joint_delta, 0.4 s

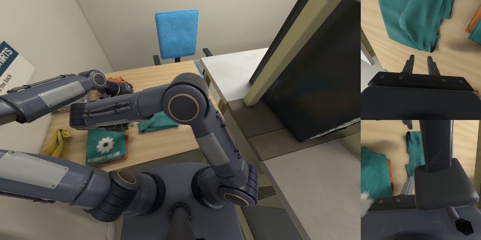R joints -57 58 19 73 -50 91 71, 348 181 98, 39 -36 -85, 16 -88 44, 39. L joints 48 22 56 106 -22 45 -153, 481 196 98, 30 -38 -87, -16 88 -44, 34. Torso joints 386. Base. Head -5 58. Camera 41 -3 585, 53 -5 -85, -9 -100 0

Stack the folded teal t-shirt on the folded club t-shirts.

R635309534731535302518503 L188581385391330689736508 B500500500
